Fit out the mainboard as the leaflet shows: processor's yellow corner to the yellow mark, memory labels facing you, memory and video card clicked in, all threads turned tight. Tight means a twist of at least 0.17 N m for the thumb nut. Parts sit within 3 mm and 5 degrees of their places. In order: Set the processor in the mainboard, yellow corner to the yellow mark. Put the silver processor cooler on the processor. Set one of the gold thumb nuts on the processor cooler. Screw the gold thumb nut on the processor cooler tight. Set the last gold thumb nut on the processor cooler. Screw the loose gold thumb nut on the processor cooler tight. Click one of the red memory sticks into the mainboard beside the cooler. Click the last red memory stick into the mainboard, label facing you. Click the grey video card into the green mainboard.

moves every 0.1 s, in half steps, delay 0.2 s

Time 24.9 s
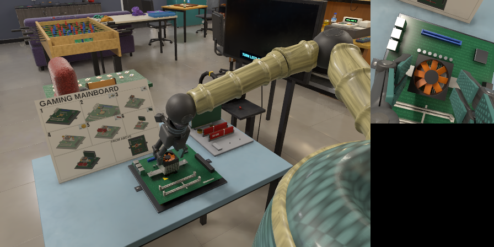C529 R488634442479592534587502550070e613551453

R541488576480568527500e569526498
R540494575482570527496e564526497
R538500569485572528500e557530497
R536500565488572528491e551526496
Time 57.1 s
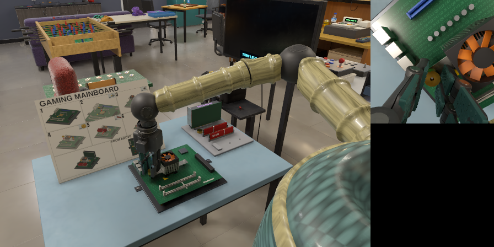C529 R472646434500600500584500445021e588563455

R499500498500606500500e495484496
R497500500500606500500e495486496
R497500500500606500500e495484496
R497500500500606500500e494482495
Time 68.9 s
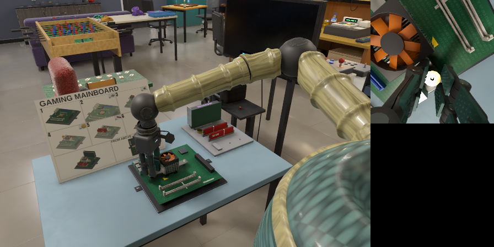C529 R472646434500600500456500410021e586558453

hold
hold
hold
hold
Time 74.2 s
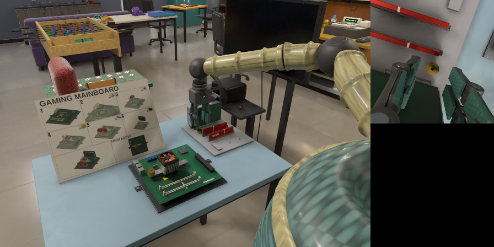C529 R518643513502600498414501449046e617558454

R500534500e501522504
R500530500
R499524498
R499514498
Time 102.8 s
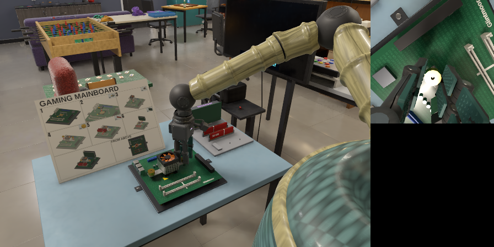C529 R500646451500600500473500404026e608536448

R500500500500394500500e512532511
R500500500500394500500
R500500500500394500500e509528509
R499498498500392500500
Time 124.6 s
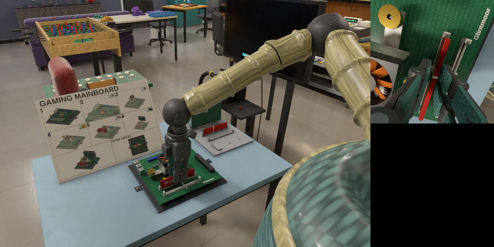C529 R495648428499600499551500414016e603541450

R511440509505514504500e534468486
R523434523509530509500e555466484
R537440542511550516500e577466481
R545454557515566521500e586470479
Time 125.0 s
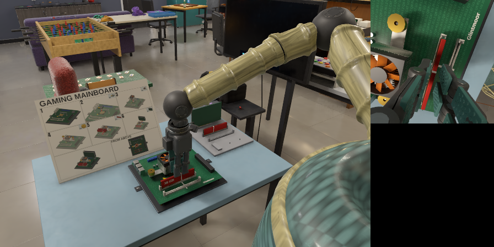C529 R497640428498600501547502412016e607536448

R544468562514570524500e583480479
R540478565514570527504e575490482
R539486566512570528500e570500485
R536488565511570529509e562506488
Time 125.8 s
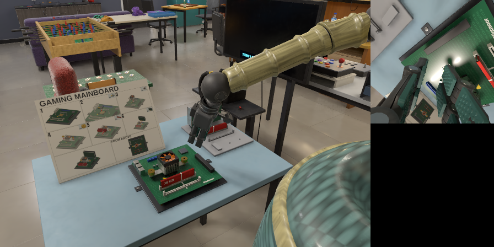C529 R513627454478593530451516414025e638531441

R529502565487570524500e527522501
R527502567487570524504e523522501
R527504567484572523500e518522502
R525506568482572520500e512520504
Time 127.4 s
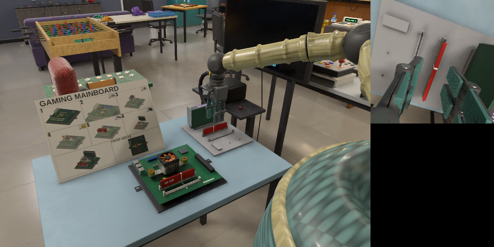C529 R534639512499600498448501585039e631550450

hold
hold
R502510499502500499482
R502524499504500499479
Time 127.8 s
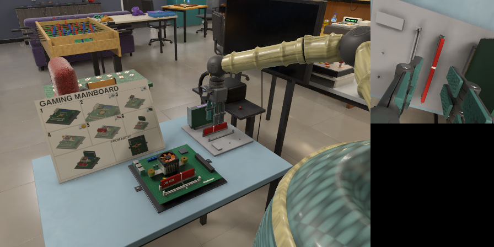C529 R534640513499600498448501586039e631550450

R500534500
R500536500
R500534500e496516505
R499528498e499518506
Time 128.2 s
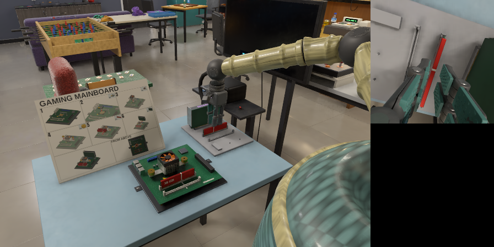C529 R534646513499600500448500586018e630551450

R499516498
hold
hold
R502498499500502500482
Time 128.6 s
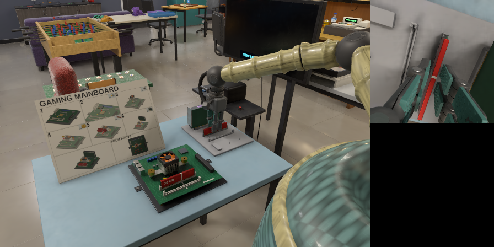C529 R534651513500600500448500586018e630554451

hold
R499500498500500500500
hold
hold
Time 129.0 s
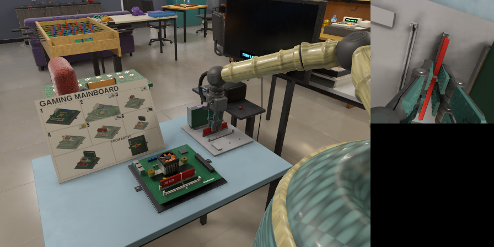C529 R534651513499600500449500586006e630554451

hold
R499480498
R499460496500498500500
R501448473506488501500
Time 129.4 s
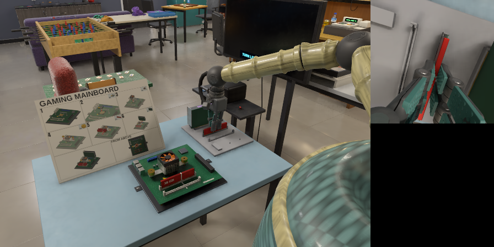C529 R534651513499600500449500586006e630554451

R502452447510474503500e548476481
R503460427518456505500e566478476
R500472417525440504500e571480472
R496480415531432503500e564482473
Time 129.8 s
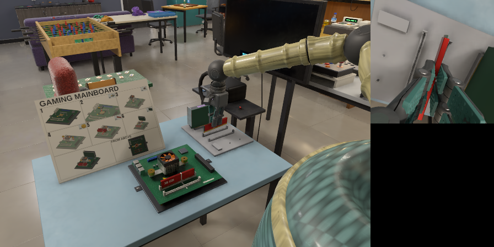C529 R534642507498600504441496581006e635548448

R494484419532430500500e556488475
R492488422531430495500e544490479
R492490425529432492500e535490483
R489492425528432488500e522490487
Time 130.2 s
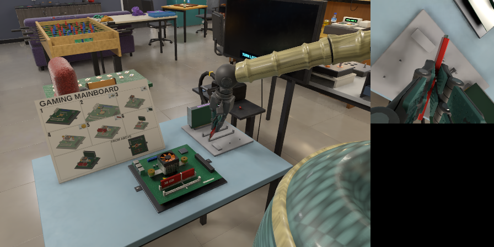C529 R534637490490597523411481541006e649544443

R486492424526430484500e512486489
R484494425519430482500e501482492
R483492427514430478500e491478494
R481496428512430475500e482476498
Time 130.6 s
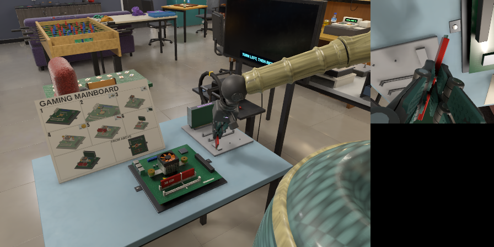C529 R532636473482592536402486488006e654542439

R478496427512430475500e474474498
R476496427509430474500e467468499
R474498428507430475500e463470499
R471498430503430473500e455470502
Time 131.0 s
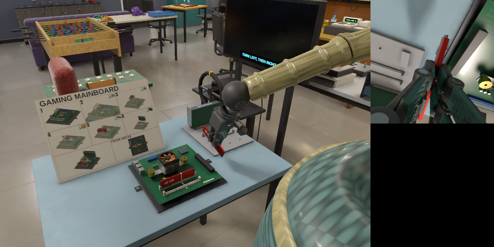C529 R527635456479591535425508434006e649535438

R468500430497430471500e447468505
R463500430491430470500e437472508
R459500431488430472500e431480509
R453504433486430473500e423490515
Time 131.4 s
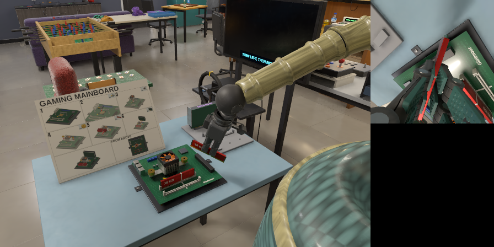C529 R521634441482595526471520406006e638528439

R447506435484430474500e412498517
R437512441481430477500e399508519
R430518452483436480500e396518522
R439524469489456488500e413524519
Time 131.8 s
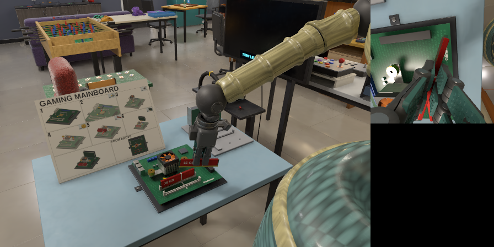C529 R513635428491599511518512402006e624527442

R458528485494476495500
R482522495
R494514499
R500508500
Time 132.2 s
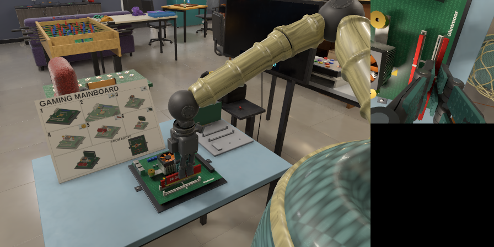C529 R500640421500600500550500414006e606531445

R500506500
hold
hold
hold
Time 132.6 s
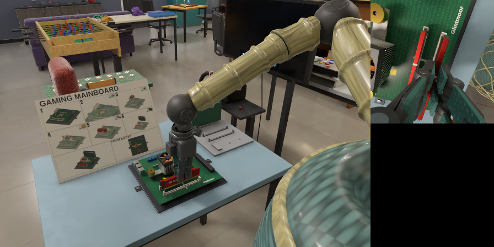C529 R499642421500600500551500414006e605532446

R500502500
R500506500502500499500
R500510500
R499510498
R500510497
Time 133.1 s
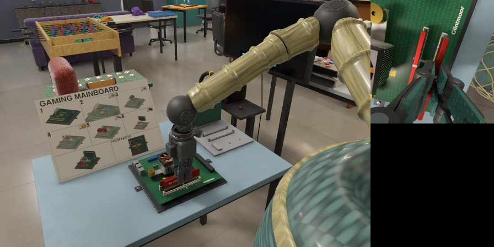C529 R500643421500600501551501414006e604532446

R500510500
R500512500
R500512500
R500516500e496514505
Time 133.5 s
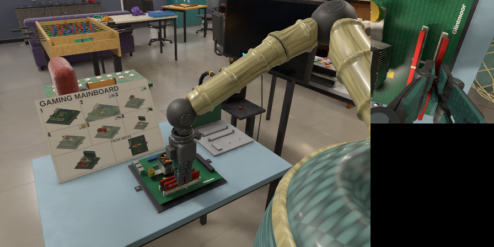C529 R499645421500600501551501414006e603532446

R500518500
R500518500
R500518500
R500522500
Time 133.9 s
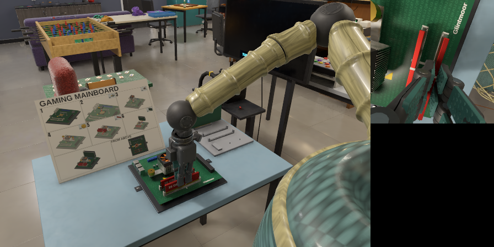C529 R499647421500600501551501414006e603534447

R500526500499500498500
R500530500
R500534500
R500534500
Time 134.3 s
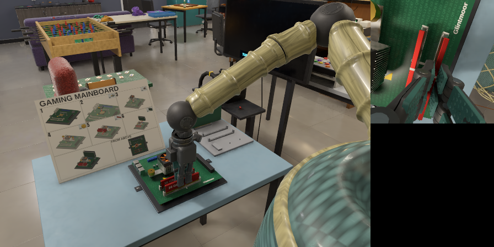C529 R499647421500600501551501414006e602534447

R500536500
R500540500
R498502501
hold
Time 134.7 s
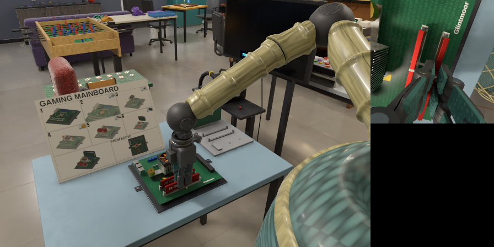C529 R499648421500600501551501414006e602534447

hold
hold
hold
hold
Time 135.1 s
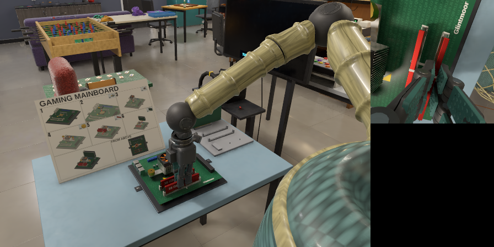C529 R499648421500600501551500414006e602534447

R500500500
R500498500
hold
hold
R500498500500500500510
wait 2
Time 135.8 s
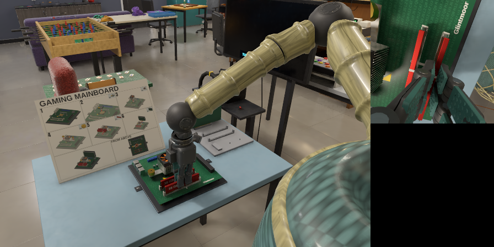C529 R499648421500600501551500414008e602533447

hold
R499488498
R499470498e512490496
R502452510501506502500e526482492
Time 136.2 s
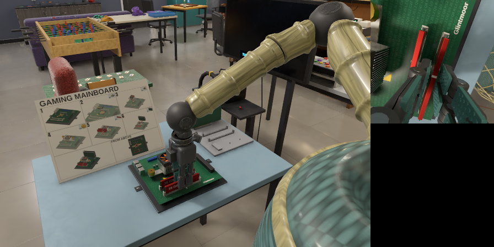C529 R500648421500600500551500414016e602533447

R507442531503516505500e541476489
R515442556510534510500e557470484
R521450576514556517500e571472482
R524462583514568524503e572476481
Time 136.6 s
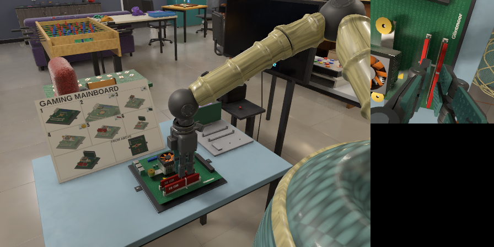C529 R501636428497600504539505408016e611528444

R524470583515570529503e569480481
R523472579515570529509e565488484
R522476577513570530500e557496487
R522480577509570530510e549500490
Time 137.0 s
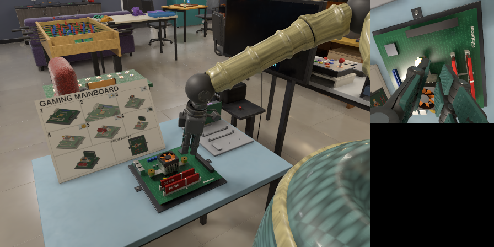C529 R506629443485597518494517402023e622524441

R521480578505570531500e544506493
R519482577499572530512e537510496
R518482575492572527500e528512498
R517484576488572525512e520514501
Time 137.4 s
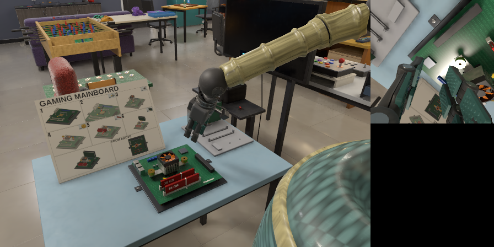C529 R511624462476591533436511424048e635525439

R517486576488572525500e517514503
R516488579486572525507e509514506
R513488578484570523500e502512506
R511490578479570519500e491512509
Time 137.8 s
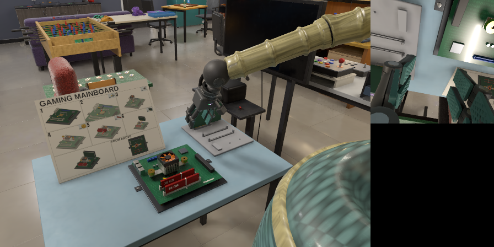C529 R514621477478590537408493461063e639528439

R509490576474570516503e479512512
R508490578471570511500e466510514
R506494579469568505500e455512517
R503496581467570501500e439514521
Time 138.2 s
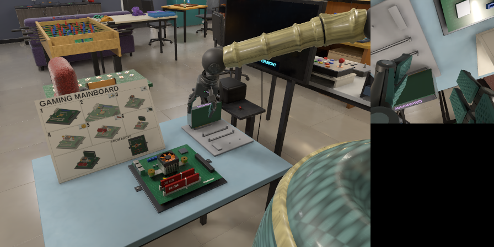C529 R517619496485595529405478522070e635531442

R500498583467570499500e426516523
R497500587469568495500e414522524
R496506588473564492500e402532524
R492512576480550492500e412534520
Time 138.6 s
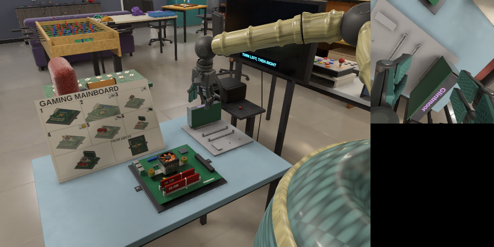C529 R518618512495599512425488565070e625534445

R493516556489528495500
R496512532496512498500
hold
R498500501
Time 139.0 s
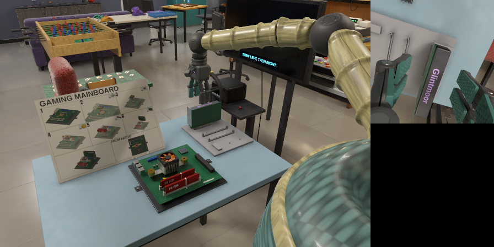C529 R517621527501600498449502586070e605542450

hold
hold
R509512506503498500482
R517526510501498502476
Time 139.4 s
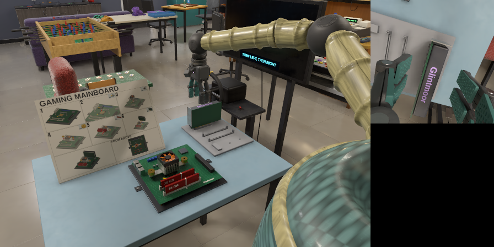C529 R516621527501600498449502586070e605542450

R516536509
R511540505
R504538502e505522507
R500534500
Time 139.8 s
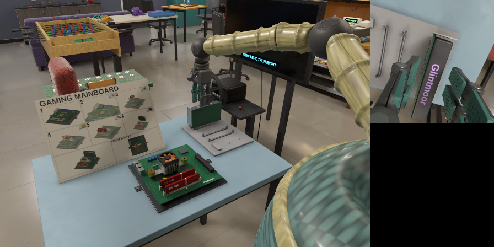C529 R519627529500600499448501586046e606544451

R500530500
R499526498
R499514498
hold
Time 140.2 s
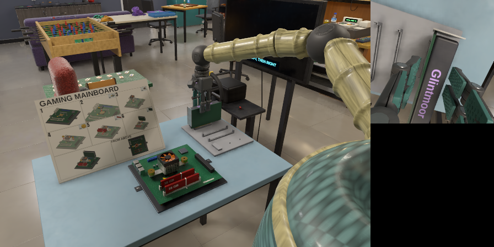C529 R520636529500600499448501586046e606548452

hold
R502498499500500500476
hold
hold
hold
